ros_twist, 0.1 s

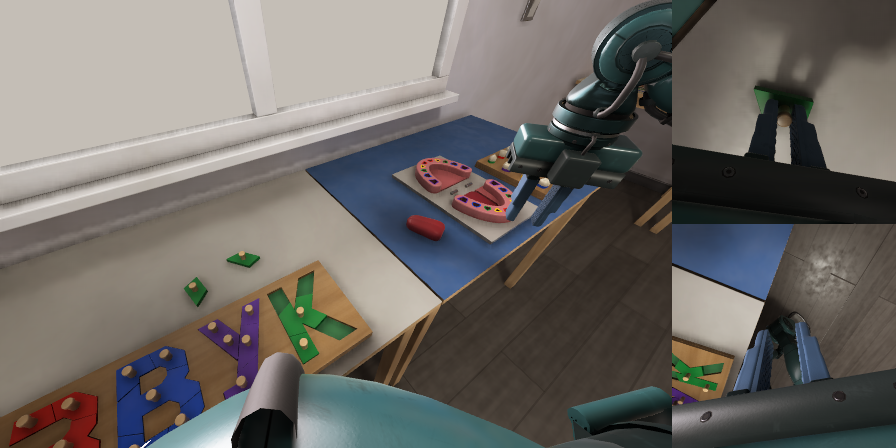R 341 -346 237, 0 0 -100, -53 -85 0, 24. L 440 660 22, 0 0 -100, 88 -48 0, 14. Base. Camera 110 -15 488, 71 -14 -69, -19 -98 0

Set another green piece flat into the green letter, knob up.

right_twist: {linear: {x: 0.000, y: 0.000, z: 0.000}, angular: {x: 0.00, y: 0.00, z: 0.00}}
right_gripper: {position: 0.024}
left_twist: {linear: {x: 0.000, y: 0.000, z: 0.000}, angular: {x: 0.00, y: 0.00, z: 0.00}}
left_gripper: {position: 0.000}
cmd_vel: {linear: {x: 0.000, y: 0.000}, angular: {z: 0.00}}
